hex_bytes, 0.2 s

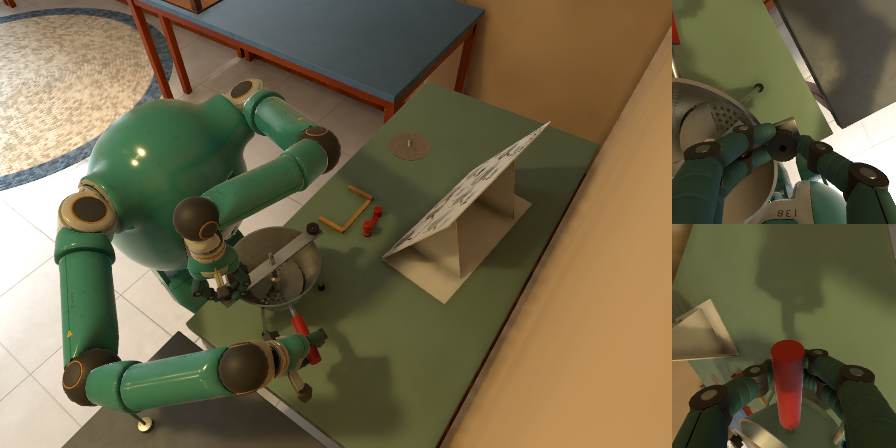R -64 837 366, 37 80 48, -74 56 -38, 9, tips 0 -11 145, 12 11 146, -12 18 147. L -240 795 464, -1 100 0, -94 -1 -35, 18, tips 0 19 146, 12 -16 146, -12 -17 146. Base. Camera 967, -2 78 62, 100 2 0

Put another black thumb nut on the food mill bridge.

800800800800800800FFF8008008008008008008008008007FA8017FD7FF80CCF5F9A800800800800800800800800800800800800
